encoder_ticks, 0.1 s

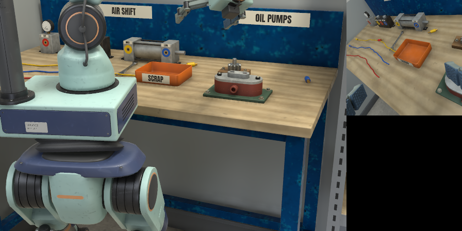R joints 72 17 -7 119 50 84 52, 295 -252 237, 65 52 -55, 50 -84 -20, 138. Torso joints 358. Camera -1048 -367 487, 92 14 -36, 14 -99 -2
2869,2239,1970,3400,2615,3002,2638,138,358

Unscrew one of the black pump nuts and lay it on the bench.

2785,2251,1936,3374,2568,2964,2771,138,357
